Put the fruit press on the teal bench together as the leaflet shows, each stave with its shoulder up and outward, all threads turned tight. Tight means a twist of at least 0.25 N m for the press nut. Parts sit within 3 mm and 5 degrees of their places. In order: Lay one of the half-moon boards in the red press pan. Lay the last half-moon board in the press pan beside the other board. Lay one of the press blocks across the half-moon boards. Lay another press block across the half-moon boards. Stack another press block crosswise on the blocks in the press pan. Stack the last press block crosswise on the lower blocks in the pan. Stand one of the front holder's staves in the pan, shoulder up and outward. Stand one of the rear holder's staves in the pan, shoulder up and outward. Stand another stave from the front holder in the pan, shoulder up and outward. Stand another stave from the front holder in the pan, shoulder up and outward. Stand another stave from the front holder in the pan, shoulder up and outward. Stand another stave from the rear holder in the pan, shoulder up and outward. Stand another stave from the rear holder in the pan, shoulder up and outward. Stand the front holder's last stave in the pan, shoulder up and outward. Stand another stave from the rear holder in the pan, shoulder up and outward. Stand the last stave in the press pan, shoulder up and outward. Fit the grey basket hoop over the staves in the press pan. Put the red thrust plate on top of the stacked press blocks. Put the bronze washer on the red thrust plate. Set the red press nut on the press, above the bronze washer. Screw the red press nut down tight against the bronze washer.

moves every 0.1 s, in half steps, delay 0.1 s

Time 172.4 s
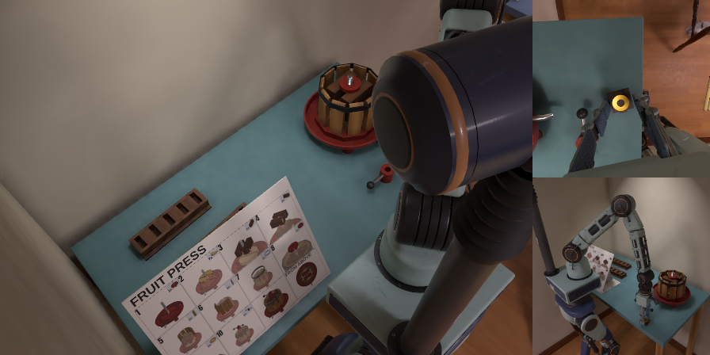C555 R592775446500600500581500442053e574622423

R500502500
hold
hold
R500500500500500500460
R500500500500500500460
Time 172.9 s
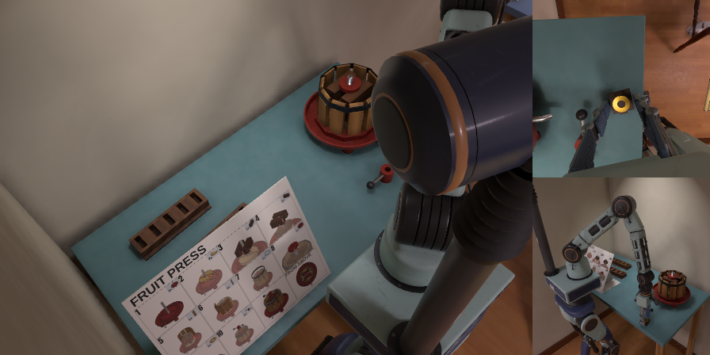C555 R592775446500600500581500442053e574623424

R500500500500500500460
R500500500500500500460
R500500500500500500490
R500500500500500500490
R500496500500500500490
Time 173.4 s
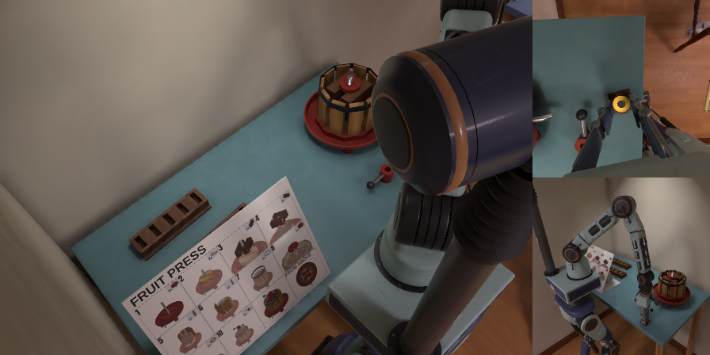C555 R592775446500600500581500442035e574623424

R494476504
R486452514
R467432535
R447422554
R435416564
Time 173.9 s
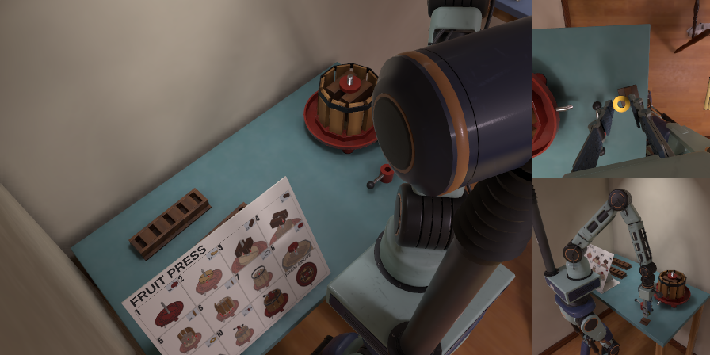C555 R587764451499600501581501442035e567617420

R432414567
R431414569
R431414569
R431418569500502500500
R428420572
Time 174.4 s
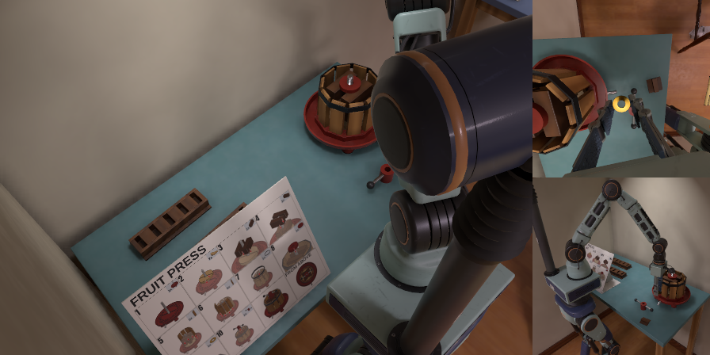C555 R569741468500600500581500442035e548609412

R423432575
R421444580
R416458583
R419472580
R436494560
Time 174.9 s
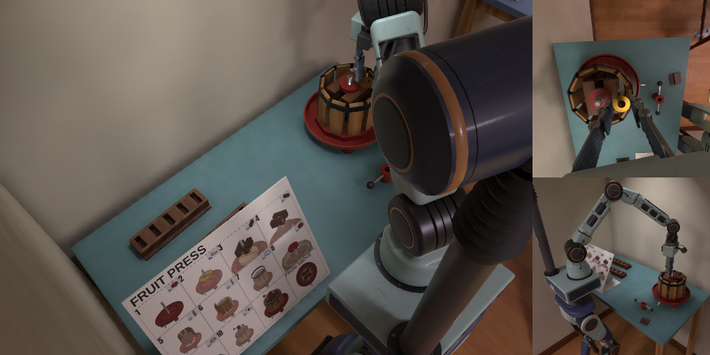C555 R548725489501600499581499441035e538612413

R463512538
R483512517
hold
hold
hold
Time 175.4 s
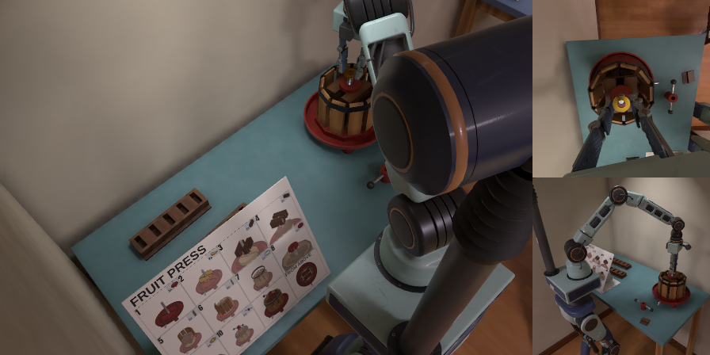C555 R541726496500600500581500441035e534618418

R502508501499500502500
R504514501497500503500
R503516503497500503500
R501516503
R500518500
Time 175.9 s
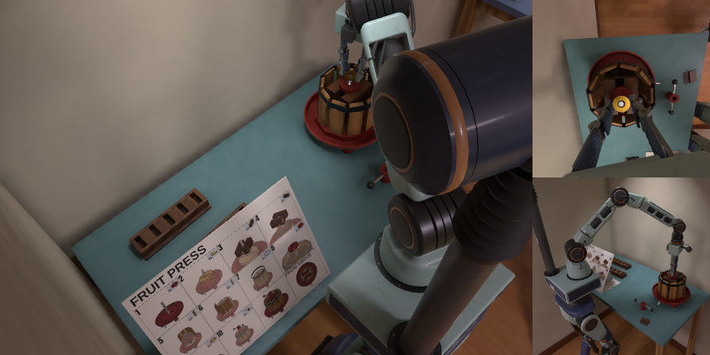C555 R542729496498600498581500441035e535619420

R501524498
R501522498
R500516500
R500508500
hold
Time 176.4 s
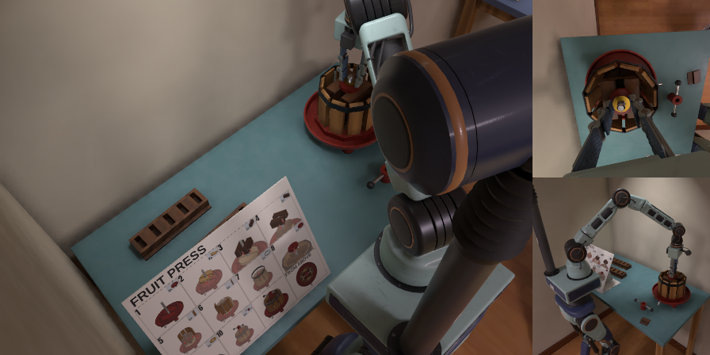C555 R542734496498600498581500441035e535621421

hold
R500500500500500500517
hold
hold
hold
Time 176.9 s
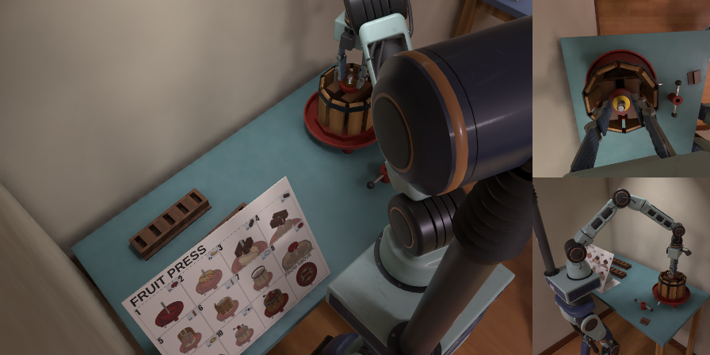C555 R542734496499600499581500441045e535621421

R500496500
R501474498
R505452491
R522450457500496500500
R537466420500492500500
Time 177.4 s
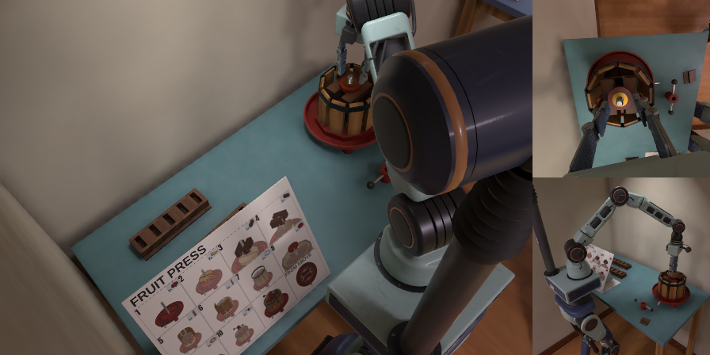C555 R543727495499600499581501441052e536618419

R547496398501490498500
R550528393501492498500
R549556396498492499500
R546572406498492499500
R539590418499492497500
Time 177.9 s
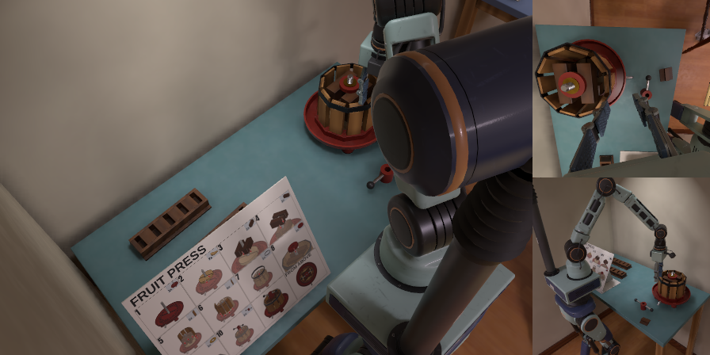C555 R555733468499600500586501448052e542605404

R533600431501494498500
R530606439499494497500
R529602442498494499500
R520580454500496500500
R515552469
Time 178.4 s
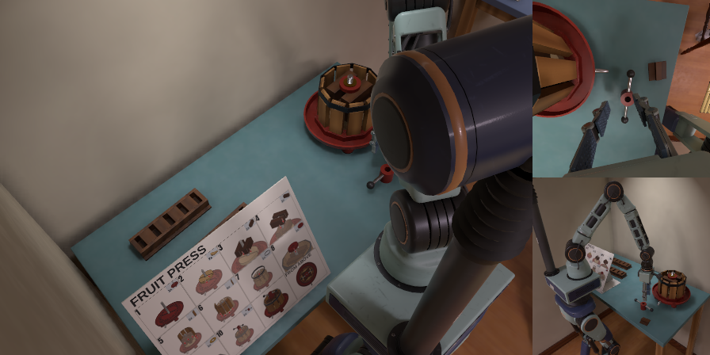C555 R563760450500600499588500453052e548610413

R508526484
hold
hold
hold
R498518499500498500500
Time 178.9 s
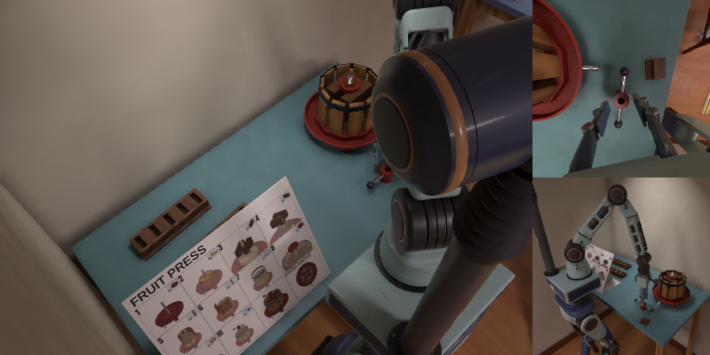C555 R565764447500600500589500454052e552613417

R498538499
R499546497
R498540499500498500500
R498522499
R498506499
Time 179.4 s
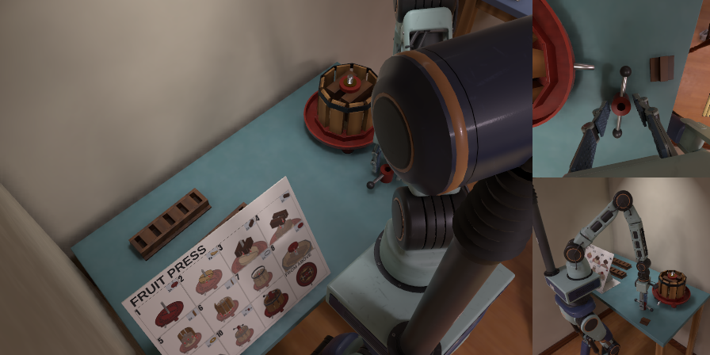C555 R564774447500600500589500455052e554620423

hold
hold
R500500500500500500460
R500500500500500500460
R500500500500500500460
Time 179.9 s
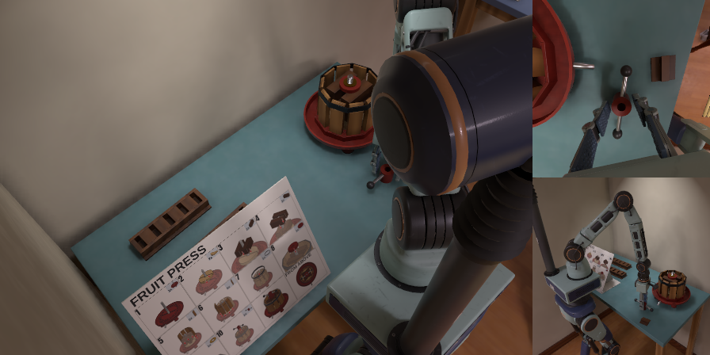C555 R564774447500600500589500455046e555620424

R500500500500500500460
R500500500
hold
R499496502
R498474506
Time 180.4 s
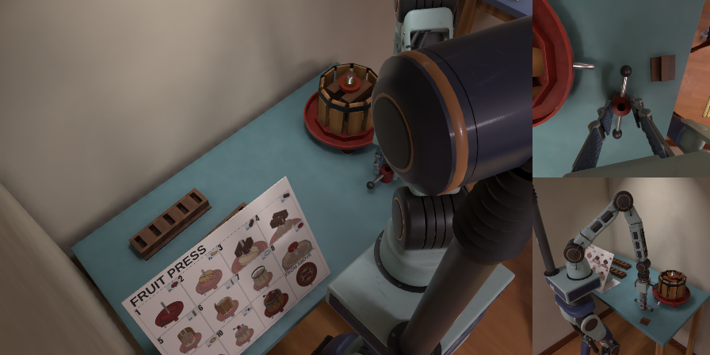C555 R564774447500600500589500455035e555620424

R495446515500496500500
R485416531500492500500
R476396549500488500500
R471386560500486500500
R471388560501484498500
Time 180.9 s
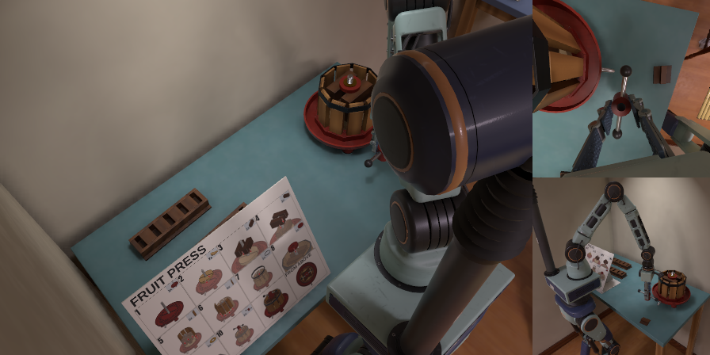C555 R560754455499600500592500461035e548611414

R472390562501484498500
R469394565500484500500
R463410580500480500500
R455424597502476501500
R448448605502474501500
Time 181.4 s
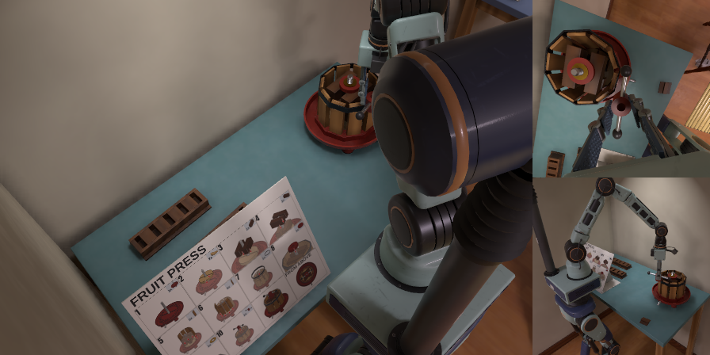C555 R553729471500600500597500475035e543604404

R449466603502474501500
R459484585502478501500
R474500556502486501500
R487502530504492501500
hold
